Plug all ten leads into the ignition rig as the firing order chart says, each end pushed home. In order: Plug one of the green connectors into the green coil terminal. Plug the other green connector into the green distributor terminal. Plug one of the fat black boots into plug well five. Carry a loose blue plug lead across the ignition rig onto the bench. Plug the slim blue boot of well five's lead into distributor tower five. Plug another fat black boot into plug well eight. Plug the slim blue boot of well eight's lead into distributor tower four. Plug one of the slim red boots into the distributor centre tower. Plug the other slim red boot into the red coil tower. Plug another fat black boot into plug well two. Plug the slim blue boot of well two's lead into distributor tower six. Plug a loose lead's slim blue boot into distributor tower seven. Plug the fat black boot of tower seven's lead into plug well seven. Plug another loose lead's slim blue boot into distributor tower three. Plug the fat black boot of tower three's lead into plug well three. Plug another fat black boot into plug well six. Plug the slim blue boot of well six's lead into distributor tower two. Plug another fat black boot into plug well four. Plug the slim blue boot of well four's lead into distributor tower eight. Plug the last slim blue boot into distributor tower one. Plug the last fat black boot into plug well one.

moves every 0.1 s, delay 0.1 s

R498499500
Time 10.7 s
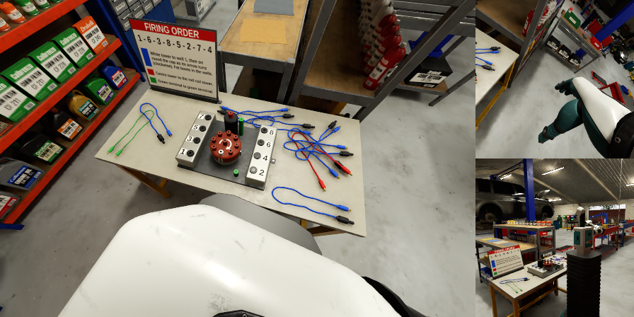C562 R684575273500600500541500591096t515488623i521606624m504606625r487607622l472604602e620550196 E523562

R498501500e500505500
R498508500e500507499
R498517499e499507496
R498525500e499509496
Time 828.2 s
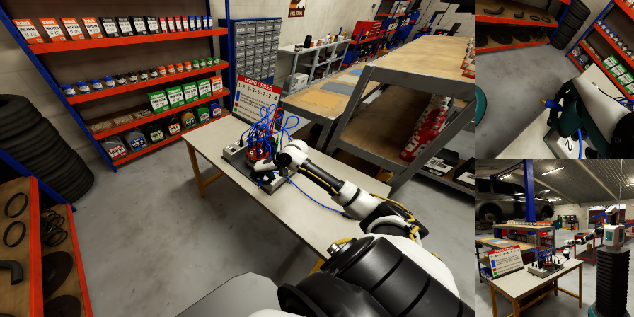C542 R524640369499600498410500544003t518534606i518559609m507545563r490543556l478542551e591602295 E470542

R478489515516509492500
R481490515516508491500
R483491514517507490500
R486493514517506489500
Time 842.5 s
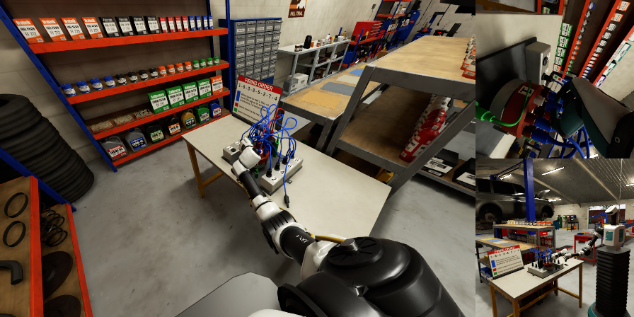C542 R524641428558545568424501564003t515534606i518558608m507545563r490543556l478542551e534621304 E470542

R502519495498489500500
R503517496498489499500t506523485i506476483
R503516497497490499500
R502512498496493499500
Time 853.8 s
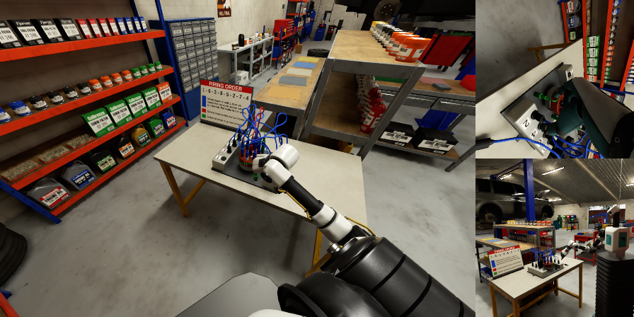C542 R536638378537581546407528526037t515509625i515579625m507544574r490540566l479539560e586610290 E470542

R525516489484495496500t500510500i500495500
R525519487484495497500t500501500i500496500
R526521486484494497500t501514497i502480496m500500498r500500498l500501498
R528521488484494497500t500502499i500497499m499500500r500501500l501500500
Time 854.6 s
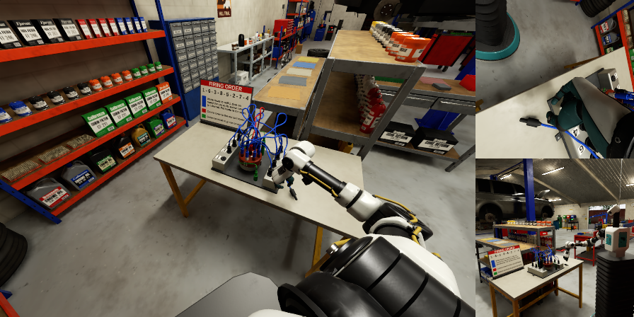C542 R560653372540591515409541494010t515528623i516564624m506543573r490540565l478539559e590600298 E470542

R511510517490494500500
R503514507495496500500
R500511500
hold
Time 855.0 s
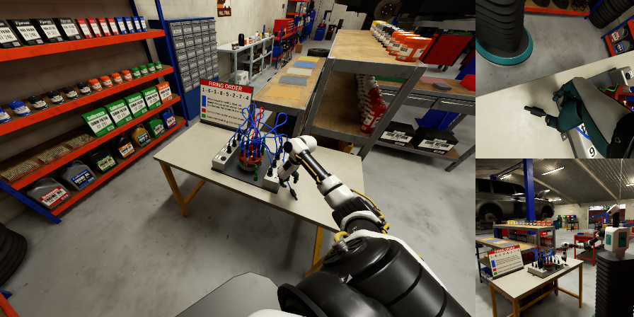C542 R565658377538592506409538482021t515522624i515572625m506544574r490540566l478539560e580605304 E470542

hold
hold
hold
hold
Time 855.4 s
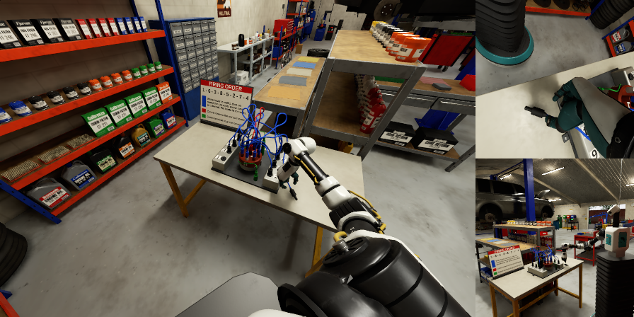C542 R565658378538592506409539482021t515522624i515572625m506544574r490540566l478539560e579605304 E470542

hold
R500498500
hold
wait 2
R504505501497499501500
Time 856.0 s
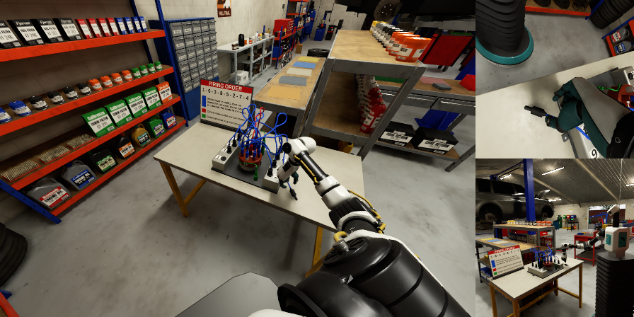C542 R565658378538592506409539482021t515522624i515572625m506544574r490540566l478539560e579605304 E470542

R508512503493499502500
R510518504491499503500
R510520503492498503500
R509520499495498501500
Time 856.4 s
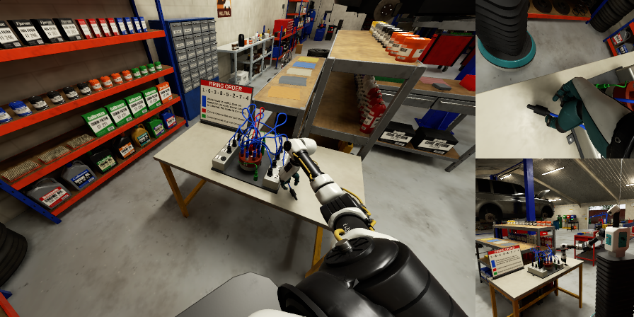C542 R569664379535594498408533478021t515522624i515572625m506544574r490540566l478539560e570605311 E470542

R508519496497499500500
R506516496
R504511497
R501506498
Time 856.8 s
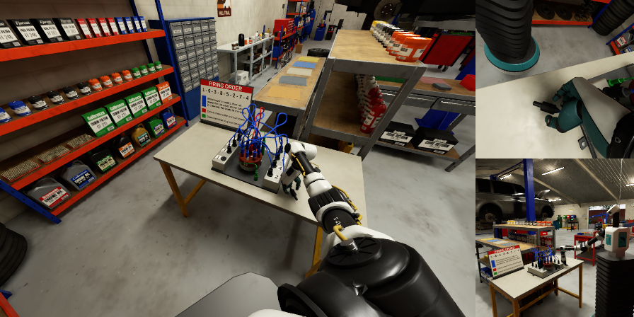C542 R572673378534594494408531475021t515522624i515572625m506544574r490540566l478539560e566605314 E470542

hold
hold
Rt501505500i500495500
hold
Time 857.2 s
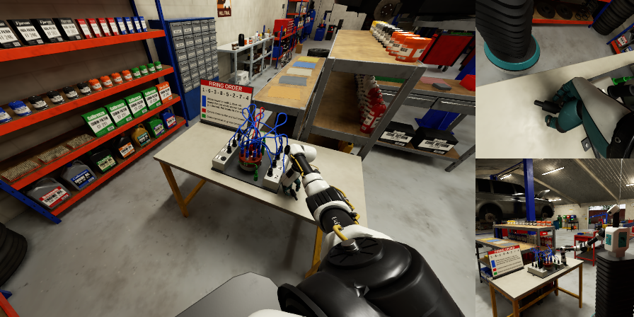C542 R572674378534594495408532475021t515522624i515572625m506544574r490540566l478539560e565605314 E470542

Ri500495500
Rt500504500i500495500
Ri500495500
Rt500503500i500495500
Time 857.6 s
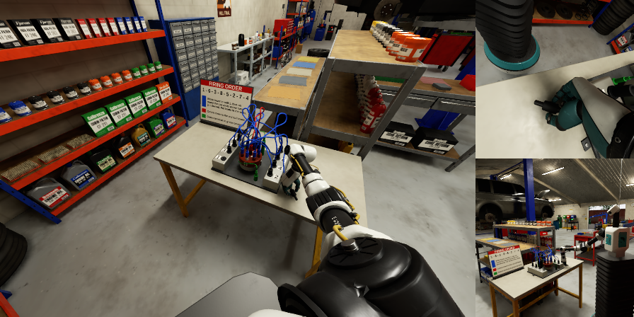C542 R572674378534594495408532475012t515527624i515565626m506543574r490540566l478539560e565605314 E470542

Rt500504500i500495500
Rt500507498i501492497
R500498498t502524491i504476490m500500497r500500498l501500498
Rt505538481i508463479r500500497
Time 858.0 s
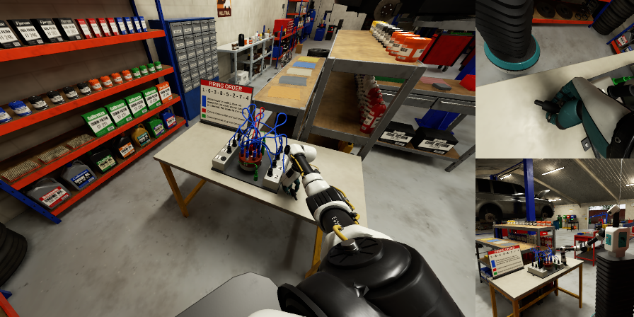C542 R572674378534594495408532475009t515529624i515562625m506544574r490540566l478539560e565605314 E470542

Rt506542478i509461477m500500497l501500497
Rt505539481i508463479m500500497r500500497
Rt503531487i506469485m500500497r500500497l501500497
Rt502523492i504476490m500500497r500500497
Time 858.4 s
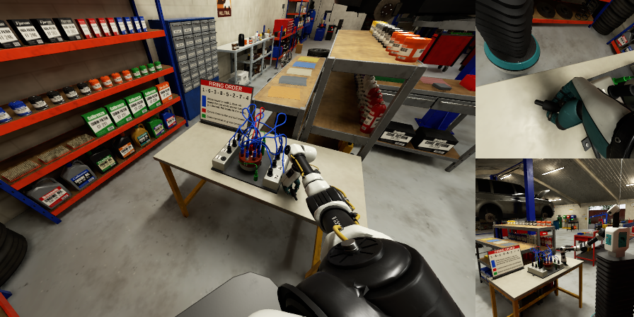C542 R572674378534594495408532475006t515531624i515561625m506544570r490540562l479539556e565605314 E470542

Rt502519494i504481493m500500497r500500497l500500498
Rm500500497r500500497l500500498
Rt504521493i495481492m500500497l500500498
hold
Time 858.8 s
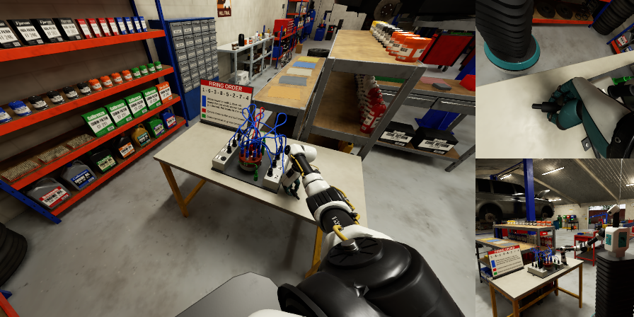C542 R573674378534594495408532475007t513530624i520560625m506544566r491540559l479539554e565605314 E470542

Ri500480492m500500497r500501498l500501498
hold
hold
Rt503522493m500501499r499501499l500501499
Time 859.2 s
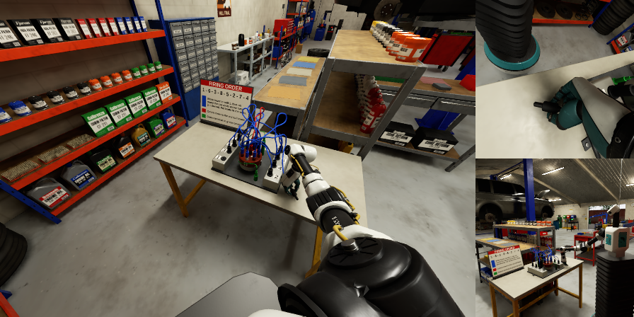C542 R572674378534594495408532475007t514530624i517560625m506544563r491541557l479540551e565605314 E470542

hold
R499498497
Rr500502500l500501500
hold
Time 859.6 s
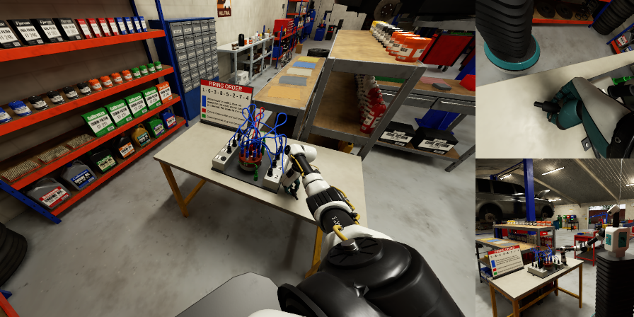C542 R572674378534594495408532475008t513530624i516560625m506545562r490541556l478541551e566605313 E470542

hold
Rt502511497i501489497
Rt500500499i500499500r500499500
Rt500498500i500502500l500499500
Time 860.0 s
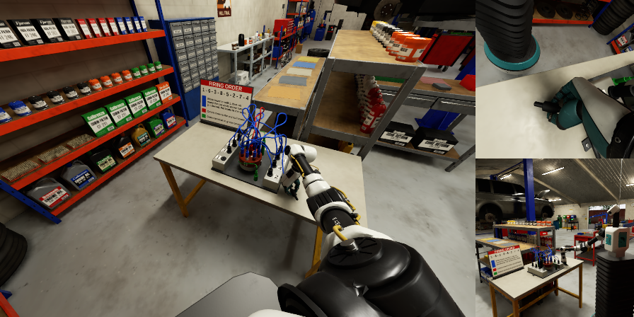C542 R572674378534594495408532475009t513529624i516561625m506545562r490543556l478542551e566605314 E470542

Rt500496500i500504500
Rt501495500i500507500m500500502r500499502l500499502
Rt501495500i499507500m500497504r500497503l501499504
Rt501498500m500499506r500499506l501499503
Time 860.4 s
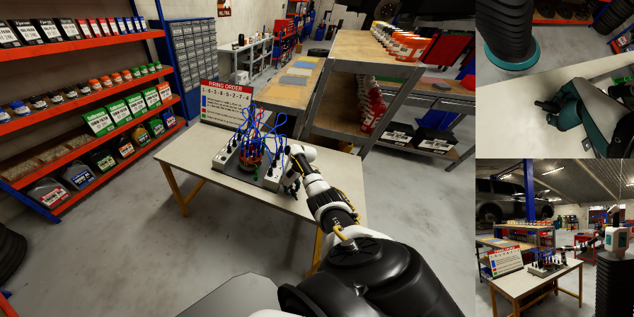C542 R572674378534594495408532475017t514524624i516568625m506544564r490541558l478541553e566605314 E470542

Ri499502500m500500506l501499505
Rm500500506r500500503
Rm500500502r500500502l500499504
R499497498m500500502r500500502l500500502
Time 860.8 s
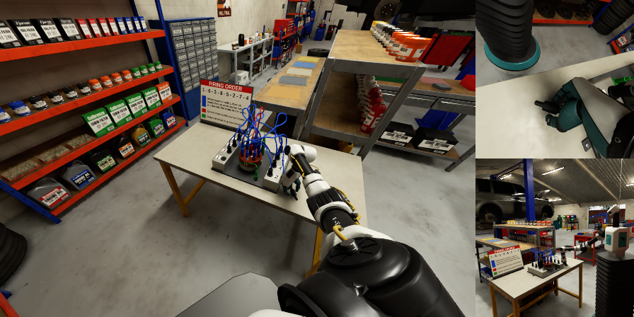C542 R572674378534594495408532475018t514523624i515570625m506543571r490540563l479539558e566605314 E470542

R499495497m500500502r500500502
Rt501504500i500495500m500500503r500500502l500500501
Rr500500502
Rt501504500i500495500
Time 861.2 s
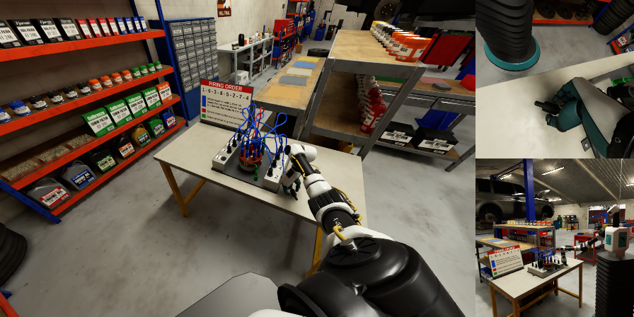C542 R572673378534594495408532475014t515526624i515567626m507543573r490540565l478539559e567605313 E470542

Rt500503500i500495500
Rt500503500i500495500
Rt500503500i501494500
Rt500507498i501492497
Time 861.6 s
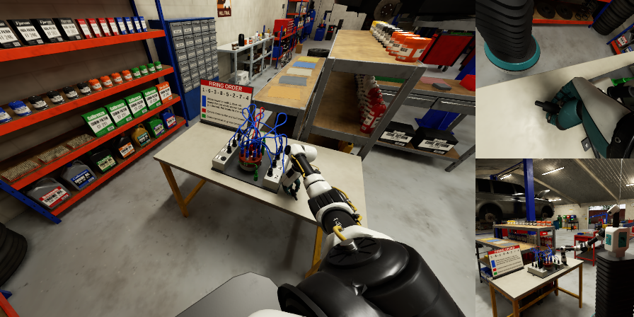C542 R572673378534594495408532475010t515528624i515563626m507543574r490540566l478539559e567605313 E470542

Rt502524492i504476490m500500498r500500497l501500498
Rt505539481i508464479m500500497
Rt506542478i509461476r500500497l501500497
Rt506542478i509460476m500500497r500500497
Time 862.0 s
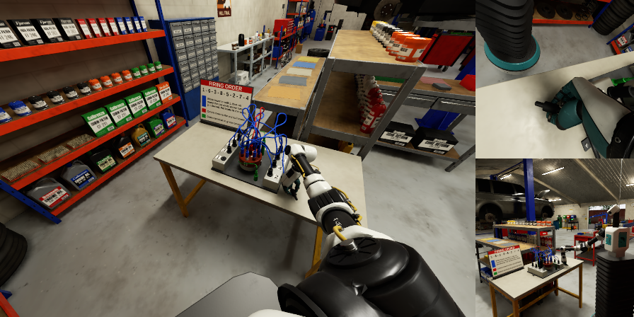C542 R572673378534594495408532475007t515530624i516561625m507543571r490540563l479539557e567605313 E470542

Rm500500497r500500497l501500498
Rm500500497r500500497l500500498
Rt505540479m500500497r500500497l500500498
hold
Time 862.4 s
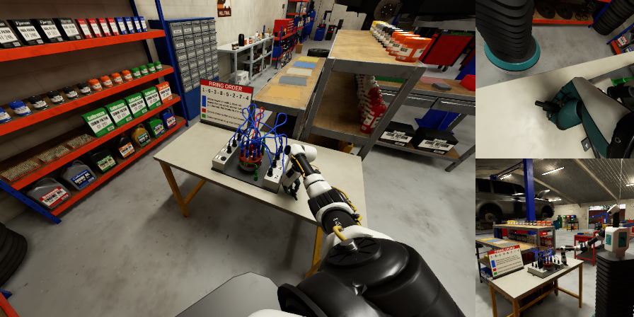C542 R572673378534594495408532475006t515531623i515562625m507543568r491540560l479539555e567605313 E470542

Rm500500497r500501497l500501498
hold
Rm500500497l500501498
hold
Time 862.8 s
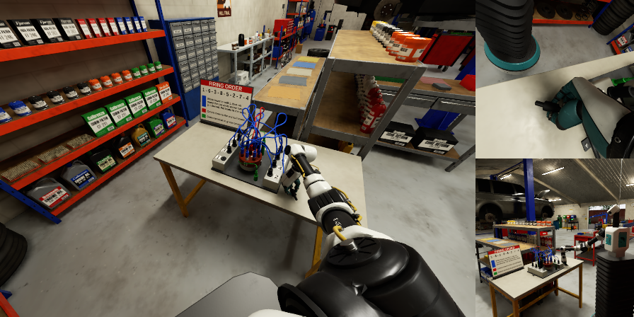C542 R572673378534594495408532475006t515531623i515562625m507544565r491541557l479540553e567605313 E470542

Rm500501498r499501499l500501499
hold
R499497498500500501500
R498491497500502504500r500502499l500501499
R496483496499504508500
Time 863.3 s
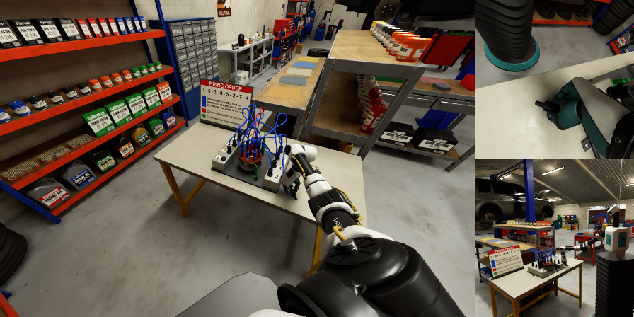C542 R572672377532595494408530476007t515531623i515562625m507545563r490542556l478542551e568605312 E470542

R494474494499506513500
R491469493499507517500
R485465492500507518500
R477464492500507517500
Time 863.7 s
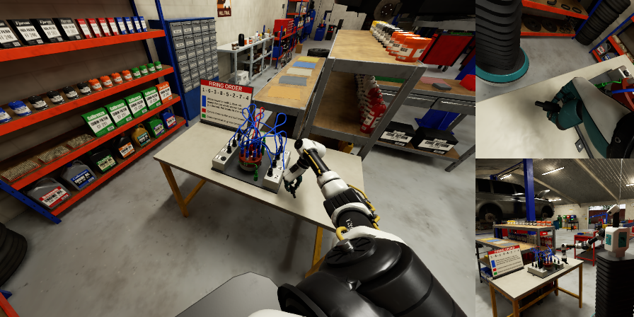C542 R567662376511599492402510484006t515531623i515562625m507545563r490543556l478542551e580600308 E470542

R467464492499506511500
R458465493499505505500
R451467494499504502500
R448470496499504501500
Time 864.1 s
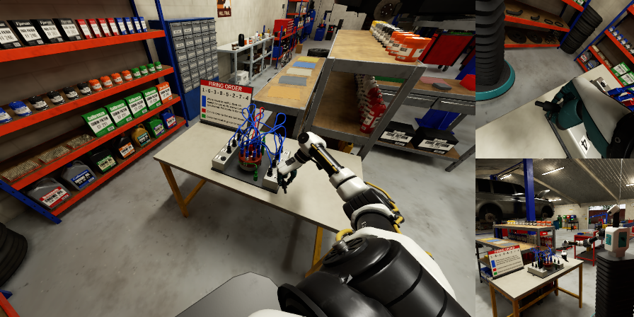C542 R551648373501600491400500491006t515531623i515562625m507545563r490543556l478542551e587597305 E470542

R448474499502504501500
R449477502507505501500
R450481504513506501500
R452484505517506501500
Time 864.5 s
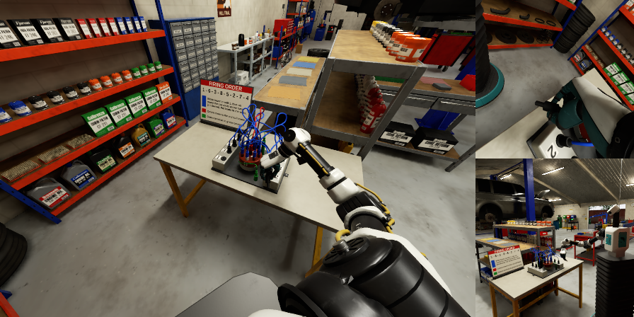C542 R531639375500600500400500498007t515531623i515562625m507545563r490543556l478542551e582602305 E470542

R453487509519506501500
R454489513520506500500
R456491517520505500500
R460493519520504499500
